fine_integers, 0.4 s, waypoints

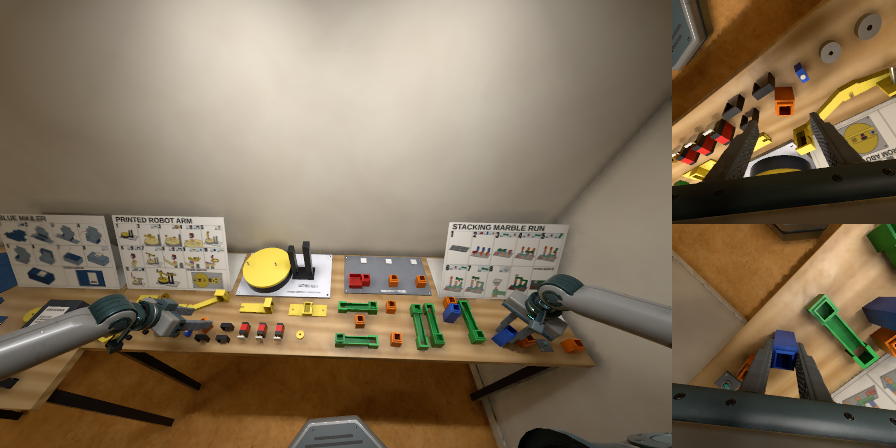R 382 -573 58, -1 0 -100, 85 53 -1, 31. L 486 426 82, 36 -23 -91, 54 84 0, 77. Base. Camera 136 -6 813, 72 -5 -69, -6 -100 0
38193,-57346,5781,-15218,-27451,88,3102,48557,42576,8150,7699,26072,-1646,7733,0,0,0

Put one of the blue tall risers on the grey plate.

40355,-55349,11675,-14370,-27918,100,0,48558,42561,8159,7695,26068,-1662,7733,-4,-9,0
